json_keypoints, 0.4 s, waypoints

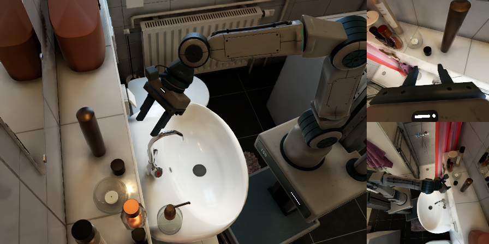R 596 -138 1338, 62 18 -76, 24 -97 -2, 50. Camera 741 287 2040, -27 -47 -84, -90 44 4
{"arm": {"points": [521.5, -159.2, 1429.4, 587.7, -104.1, 1338.7, 604.8, -172.2, 1337.0]}}

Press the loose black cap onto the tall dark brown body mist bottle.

{"arm": {"points": [573.5, -151.9, 1365.0, 652.1, -89.8, 1290.2, 673.4, -156.7, 1290.0]}}
